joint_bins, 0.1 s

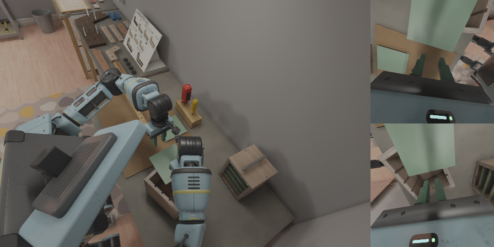R joints 145 20 -86 86 109 -102 -32, 517 -70 220, 0 -1 -100, 98 19 -1, 14. L joints 142 31 -81 99 113 -100 -1, 477 106 220, -5 -10 -99, -96 -27 7, 34. Torso joints 288. Base. Camera 334 -315 944, 32 52 -79, 91 -40 11

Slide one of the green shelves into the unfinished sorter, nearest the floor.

128 128 128 128 128 128 128 33 121 136 132 130 137 137 137 77 128 128 128 128
